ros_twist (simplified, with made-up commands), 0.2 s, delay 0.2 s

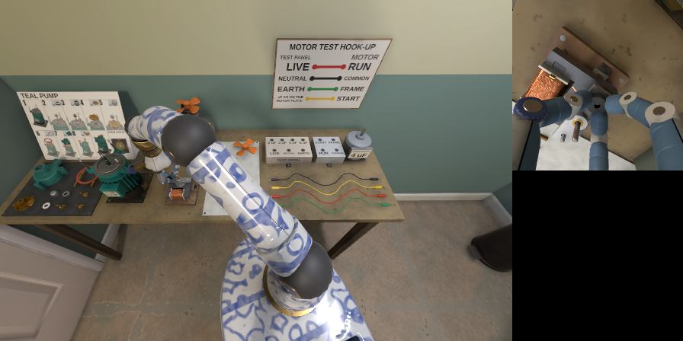R 560 282 892, -1 0 -100, 97 -23 -1, 13, tips 0 -15 145, 9 12 145, -11 8 145. Camera 10 125 1550, 56 -21 -80, -36 -93 0

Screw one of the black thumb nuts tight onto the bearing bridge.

twist: {linear: {x: -0.002, y: -0.003, z: -0.004}, angular: {x: 0.00, y: 0.00, z: 0.76}}
gripper: {position: 0.014}
thumb: {thumb_x: -0.003, thumb_y: -0.055, thumb_z: 0.026}
index: {index_x: 0.062, index_y: 0.029, index_z: 0.034}
middle: {middle_x: -0.049, middle_y: 0.066, middle_z: 0.038}
